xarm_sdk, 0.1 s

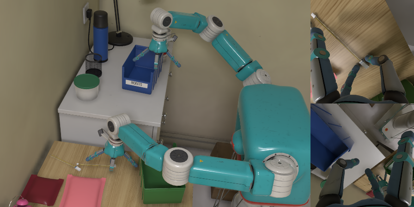R 513 -246 292, 0 0 -100, 0 100 0, 24, tips 0 -18 123, 96 0 109, 0 19 123, -96 0 109. L 631 101 13, 11 2 -99, 13 -99 -1, 23, tips 0 18 123, 96 0 108, 0 -18 123, -96 0 108. Camera 439 1081 1068, 4 -80 -59, -99 -11 9
right.set_servo_cartesian([513.3, -245.8, 291.6, 180.0, -0.1, -180.0])
right.set_gripper_position(159)
right.move_thumb(0.0, -18.4, 123.3)
right.move_index(96.3, 0.0, 108.5)
right.move_middle(0.0, 18.6, 123.3)
right.move_ring(-96.3, 0.0, 108.5)
left.set_servo_cartesian([630.8, 100.7, 12.6, -179.5, -6.3, 7.4])
left.set_gripper_position(153)
left.move_thumb(0.0, 17.9, 123.0)
left.move_index(96.2, 0.0, 108.4)
left.move_middle(0.0, -18.2, 123.2)
left.move_ring(-96.2, 0.0, 108.4)

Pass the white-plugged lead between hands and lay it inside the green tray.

right.set_servo_cartesian([513.7, -245.8, 291.2, 180.0, 0.0, -180.0])
right.set_gripper_position(158)
right.move_index(97.1, 0.0, 107.8)
right.move_middle(0.0, 18.9, 123.4)
right.move_ring(-97.1, 0.0, 107.8)
left.set_servo_cartesian([631.1, 101.2, 10.0, -179.4, -6.2, 7.4])
left.set_gripper_position(96)
left.move_thumb(0.0, 13.7, 122.9)
left.move_index(96.7, 0.0, 108.5)
left.move_middle(0.0, -13.7, 123.2)
left.move_ring(-96.7, 0.0, 108.5)
